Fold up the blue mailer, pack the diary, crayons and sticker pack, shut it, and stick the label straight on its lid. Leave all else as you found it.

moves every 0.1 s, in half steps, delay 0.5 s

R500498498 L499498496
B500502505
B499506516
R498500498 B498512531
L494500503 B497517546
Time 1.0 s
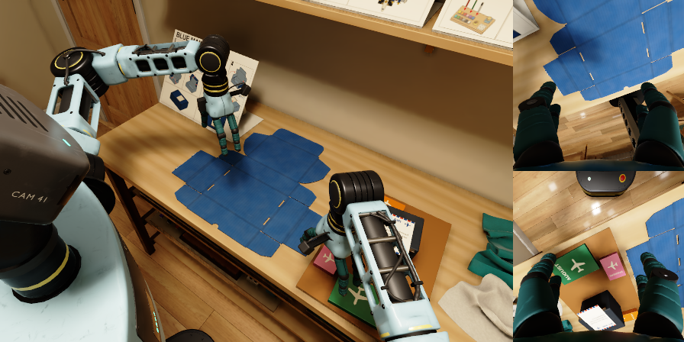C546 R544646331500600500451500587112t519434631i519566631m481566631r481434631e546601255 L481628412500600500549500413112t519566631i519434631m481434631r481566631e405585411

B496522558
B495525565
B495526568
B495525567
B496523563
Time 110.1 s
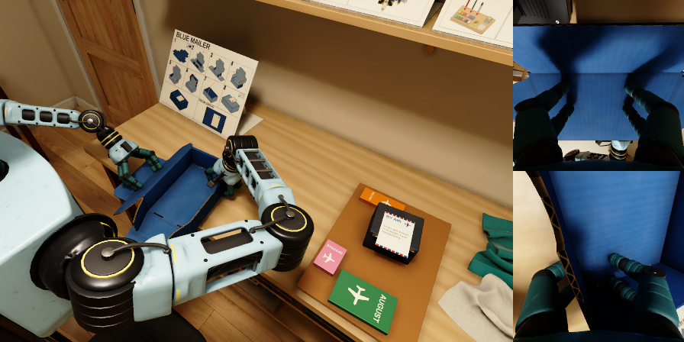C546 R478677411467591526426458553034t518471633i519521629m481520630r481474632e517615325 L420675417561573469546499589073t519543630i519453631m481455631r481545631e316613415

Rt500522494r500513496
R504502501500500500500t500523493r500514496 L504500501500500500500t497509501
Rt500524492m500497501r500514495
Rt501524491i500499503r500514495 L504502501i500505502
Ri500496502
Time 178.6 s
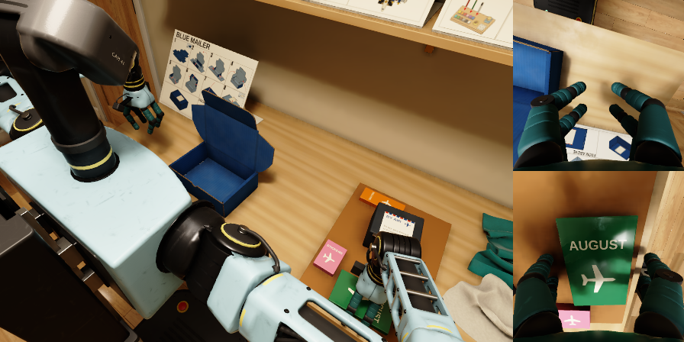C546 R568678322500600500445500417112t518432630i519569629m481569629r481431630e544589257 L420644443500600500408500539033t518525631i519475631m481475631r481524631e348597419

Rt500509501i500485502m500484502r500515501
Rt500514501i500479501m500478501r500521501
hold
hold
R498488498
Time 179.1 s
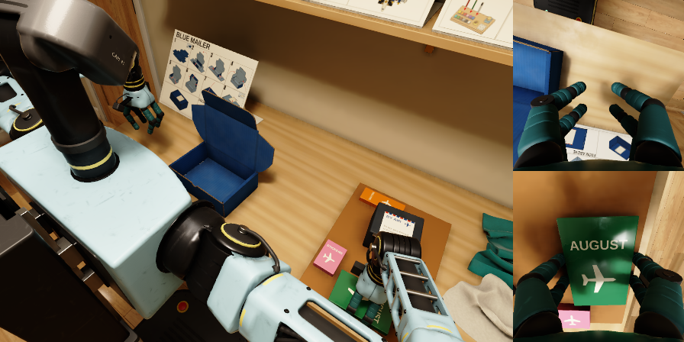C546 R568678322500600500445500417090t518448631i519553631m481554631r481448631e544589257 L420644443500600500408500539033t518525631i519475631m481475631r481524631e348597419

R498468498
R500422500
R496382503
R475370519e481490485
R449384542
R417426570500502502500
R395464592500504502500
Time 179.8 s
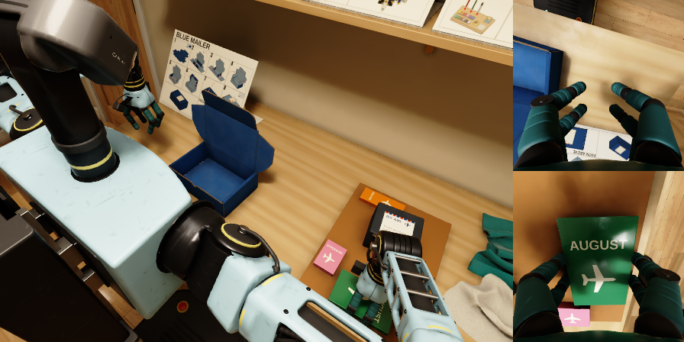C546 R568676322500600500445500417085t518450631i519551632m481551632r481450632e544588257 L420644443500600500408500539033t518525631i519475631m481475631r481524631e348597419

R381490605500504502500
R376500610500504502500
R374504610500504502500
R372504611500506502500
R372504611e547598679
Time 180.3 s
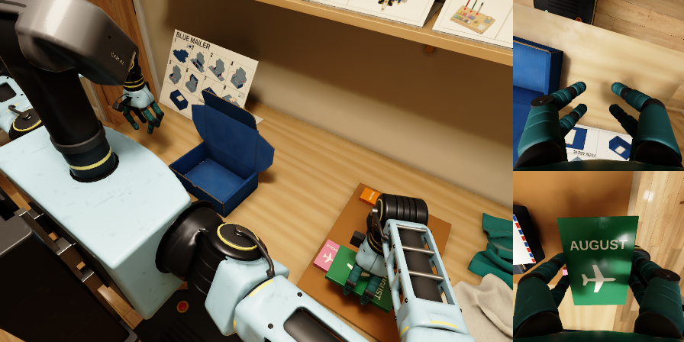C546 R562654328501600500444501417085t518450631i519551632m481551632r481450632e542587255 L420644443500600500408500539033t518525631i519475631m481475631r481524631e348597419

R372502613502506500500e523584693
R370502611502504500500e505552694
R370502611502504500500e490514691
R372504611502504502500e470490684
R376504612502504500500e455476675
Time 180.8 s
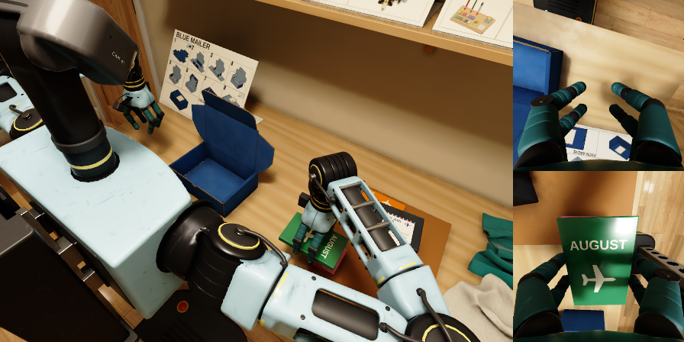C546 R537653351500600499442499419085t518450631i519551632m481551632r481450632e557604278 L420644443500600500408500539033t518525631i519475631m481475631r481524631e348597419

R379506616e436484662
R383508619502502502500e419490649
R386510620502502502500
R388512622
R388512622504502501500
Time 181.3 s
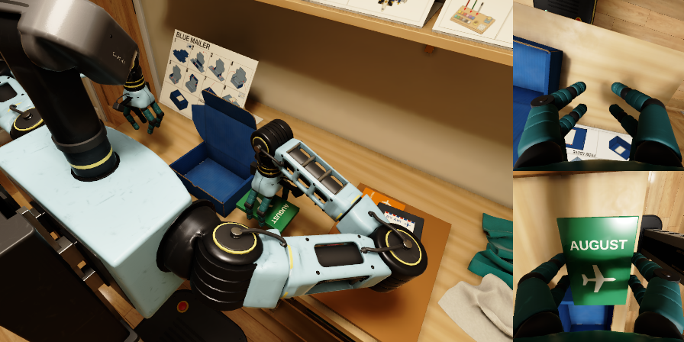C546 R513654372500600499439500421085t518450631i519551632m481551632r481450632e559614318 L420644443500600500408500539033t518525631i519475631m481475631r481524631e348597419

R395512617
R426508583
hold
hold
R500498502
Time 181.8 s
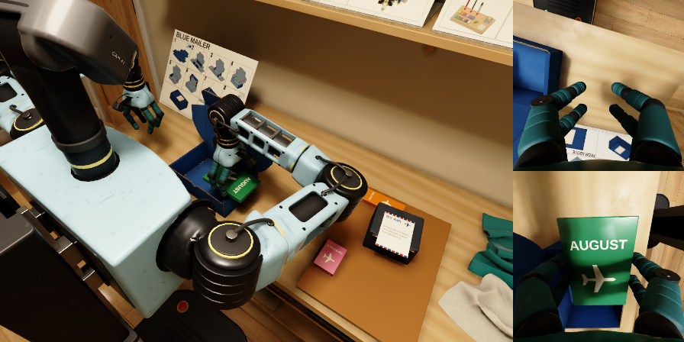C546 R488656397501600498437499422085t518450631i519551632m481551632r481450632e542612350 L420644443500600500408500539033t518525631i519475631m481475631r481524631e348597419

hold
hold
R500534498
R502570498500498502500
R501598496
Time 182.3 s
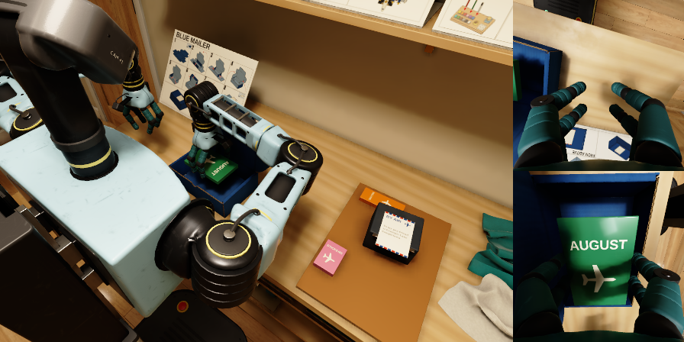C546 R472658416501600499436500423085t518450631i519551632m481551632r481450632e526611363 L420644443500600500408500539033t518525631i519475631m481475631r481524631e348597419

R501602496
R501582496
R501556496
R502530498
hold
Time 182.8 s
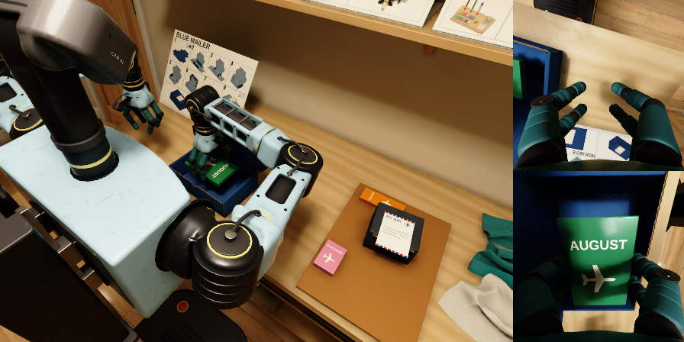C546 R472663416500600500437500423085t518450631i519551632m481551632r481450632e526613362 L420644443500600500408500539033t518525631i519475631m481475631r481524631e348597419

R500504498
hold
hold
hold
hold
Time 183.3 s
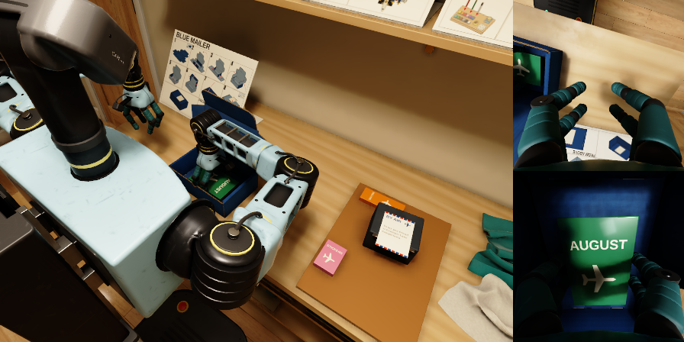C546 R472679416500600500437500422085t518450631i519551632m481551632r481450632e525619361 L420644443500600500408500539033t518525631i519475631m481475631r481524631e348597419

hold
R503498495
hold
hold
hold
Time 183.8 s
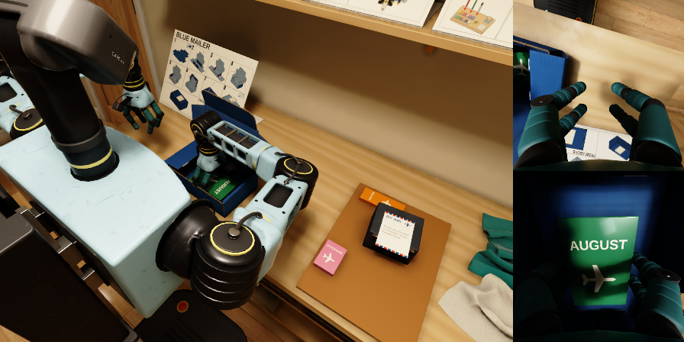C546 R472680416500600500437500422085t518450631i519551632m481551632r481450632e524620361 L420644443500600500408500539033t518525631i519475631m481475631r481524631e348597419

hold
Rt500506501i500490501m500490501r500510501
Rt500499500i500499500m500499500r500499500
Rt500498500i500502500m500502500r500498500
Rt500496500i500504500m500504500r500496500
